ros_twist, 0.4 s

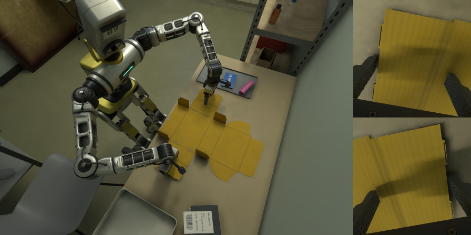R 467 -236 20, -1 7 -100, 0 -100 -7, 97. L 466 230 21, 0 -7 -100, 0 -100 7, 97. Base. Camera 654 -424 908, -28 42 -86, 87 49 -5

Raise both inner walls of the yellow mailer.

right_twist: {linear: {x: 0.001, y: 0.009, z: -0.008}, angular: {x: 0.00, y: 0.00, z: 0.00}}
right_gripper: {position: 0.097}
left_twist: {linear: {x: -0.001, y: -0.013, z: -0.009}, angular: {x: 0.00, y: 0.00, z: 0.00}}
left_gripper: {position: 0.097}
cmd_vel: {linear: {x: 0.000, y: 0.000}, angular: {z: 0.000}}
